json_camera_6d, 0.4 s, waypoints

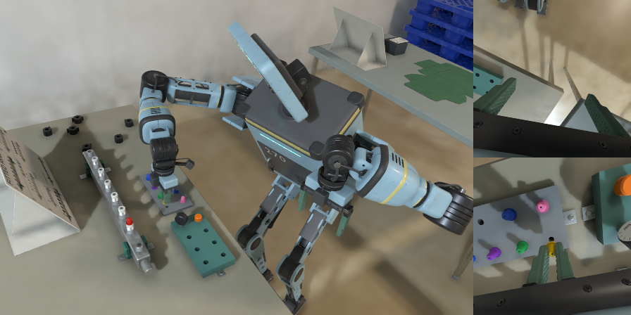R -239 138 1350, -7 79 61, 52 55 -66, 12. L 219 158 1044, -7 80 60, 73 45 -51, 110. Base. Camera 994, 8 -79 -60
{"right": {"position": [-0.239, 0.138, 1.350], "rotation": [0.854, -0.269, 0.447, 0.517, 0.548, -0.658], "gripper": 0.012}, "left": {"position": [0.219, 0.158, 1.044], "rotation": [0.679, -0.401, 0.615, 0.730, 0.453, -0.511], "gripper": 0.110}, "base": [0.000, 0.000, 0.000]}

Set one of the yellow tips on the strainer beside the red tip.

{"right": {"position": [-0.313, 0.109, 1.240], "rotation": [0.850, -0.272, 0.452, 0.523, 0.545, -0.656], "gripper": 0.009}, "left": {"position": [0.219, 0.158, 1.044], "rotation": [0.679, -0.401, 0.615, 0.730, 0.453, -0.511], "gripper": 0.110}, "base": [0.000, 0.000, 0.000]}
